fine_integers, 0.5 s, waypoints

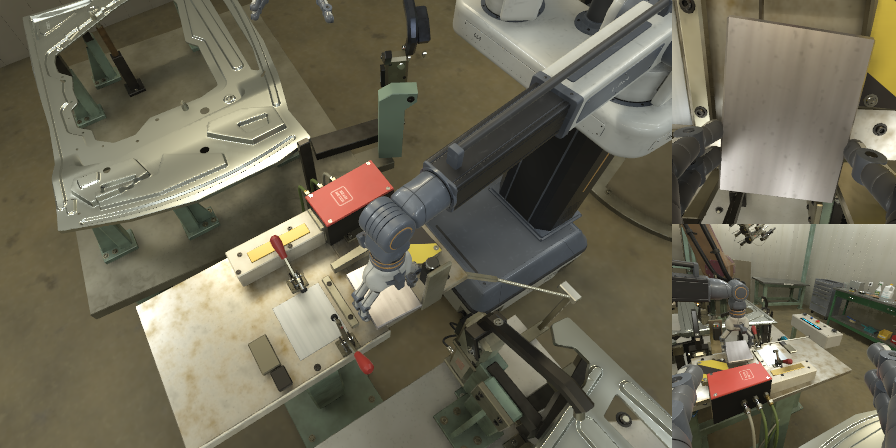R 587 -261 336, 52 83 -18, 85 -49 19, 126, tips 0 -75 146, 12 74 147, -12 74 147. L 694 249 47, 1 6 -100, -100 -1 -1, 94, tips 0 56 146, 12 -54 147, -12 -56 147. Camera 896 520 863, -21 -49 -85, -86 51 -8
58698,-26109,33597,-17165,-11758,-15977,12610,0,-7487,14559,1152,7364,14673,-1152,7364,14674,69417,24944,4703,-21989,21715,536,9376,0,5564,14587,1152,-5421,14732,-1151,-5623,14706

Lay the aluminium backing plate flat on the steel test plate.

58671,-26120,33583,-17142,-11770,-15971,12610,0,-7487,14559,1152,7360,14675,-1151,7360,14675,69427,24813,8074,-21438,21218,1548,7876,0,1792,14129,1151,-2657,14563,-1152,-2552,14552
